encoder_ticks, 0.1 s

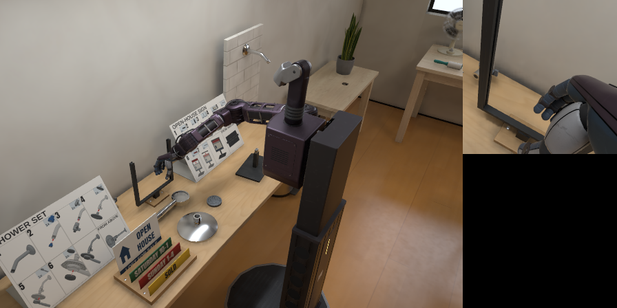R joints 80 3 -99 83 42 -62 102, 533 167 162, -1 31 -95, 100 0 -1, 39, tips 13 14 105, 18 65 105, 3 65 105, -10 66 102, -23 67 92. Torso joints 691. Base. Camera -391 1053 1161, 45 -68 -58, -83 -56 3
2955,2080,917,2997,2522,1339,3209,39,13,14,105,18,65,105,3,65,105,-10,66,102,-23,67,92,691,0,0,2048

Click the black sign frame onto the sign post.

2959,2082,922,3003,2526,1332,3205,39,13,14,105,18,65,105,3,65,105,-10,66,102,-23,66,92,668,0,0,2048
